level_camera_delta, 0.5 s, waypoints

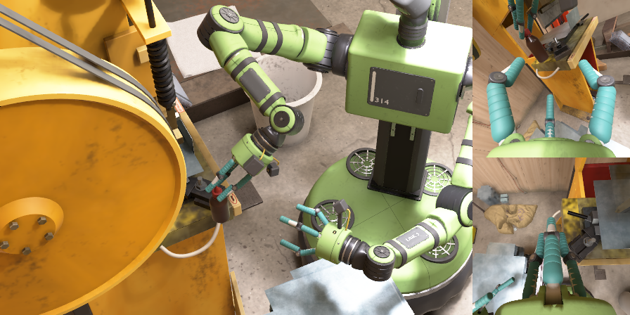R -142 1419 1084, -73 59 -35, -64 -40 65, 27. L 17 1500 1042, -86 0 52, 52 3 86, 91. Camera 1570, -5 77 64, 100 7 0

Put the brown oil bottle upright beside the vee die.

R381499467500530501483 L502500499500501500500
